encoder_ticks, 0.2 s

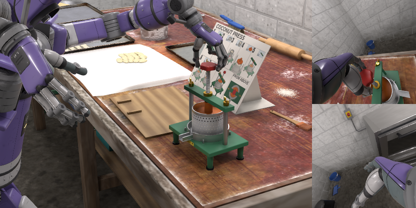R joints 90 131 -28 122 105 -76 114, 302 -458 1324, 72 32 -61, 12 -93 -34, 96, tips 15 -12 123, 21 106 124, 4 106 125, -13 107 122. L joints 101 55 -57 89 78 -77 6, 584 270 1115, -1 1 -100, -91 41 1, 58, tips 15 -10 124, 24 -83 125, 6 -83 126, -10 -40 65. Torso joints 461. Base. Camera 470 -1335 1678, -3 92 -40, 100 3 -3
3068,3534,1726,3439,3239,1178,3342,96,15,-12,123,21,106,124,4,106,125,-13,107,122,3193,2675,1397,3062,2937,1175,2115,58,15,-10,124,24,-83,125,6,-83,126,-10,-40,65,461,0,0,2048

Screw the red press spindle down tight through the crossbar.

3068,3534,1727,3439,3239,1178,3342,96,15,-12,123,21,106,124,4,106,125,-13,107,122,3228,2664,1334,3151,2748,1094,2537,58,15,-11,124,24,-83,125,6,-83,126,-10,-40,65,461,0,0,2048
